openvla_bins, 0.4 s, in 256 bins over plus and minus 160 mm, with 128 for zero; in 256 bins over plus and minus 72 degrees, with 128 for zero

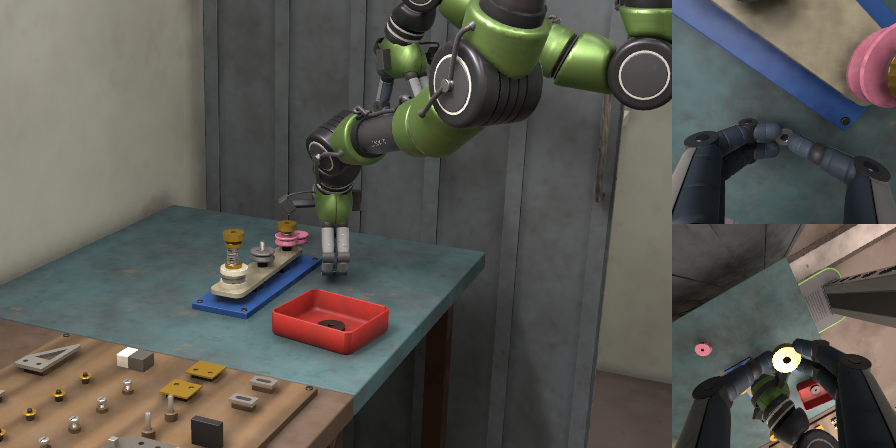R 112 -147 1606, 10 98 18, 69 6 -72, 18, tips 0 -17 143, 12 17 145, -12 18 145. L -6 75 1596, -2 96 29, -10 -30 95, 6, tips 0 12 128, 12 -11 130, -12 -11 131. Base. Camera 560, 2 -95 -30

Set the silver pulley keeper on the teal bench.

128 128 128 128 128 128 7 128 128 129 128 128 127 128 128 128 127 130 128 128 128 128 23 128 135 131 128 122 129 128 122 130 128 128 128
